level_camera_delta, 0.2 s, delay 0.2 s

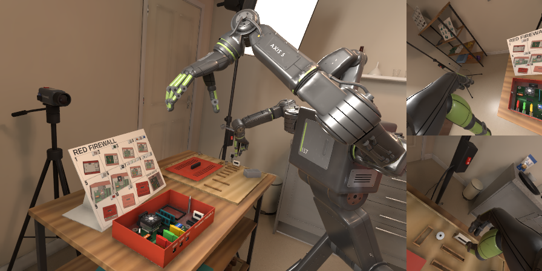R 266 477 1470, -1 100 -2, 49 2 87, 19, tips 15 30 124, 24 63 126, 6 64 125, -10 40 66, -21 39 59. L -14 89 618, 0 100 0, 97 0 23, 96, tips 15 12 123, 21 -106 124, 4 -106 125, -13 -107 122, -28 -104 102. Base. Camera 568, 3 25 97, 99 -11 0

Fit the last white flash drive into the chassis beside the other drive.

R505525507501504499500t500500500m500500500r500500500l500500500 L500500500 B500500500
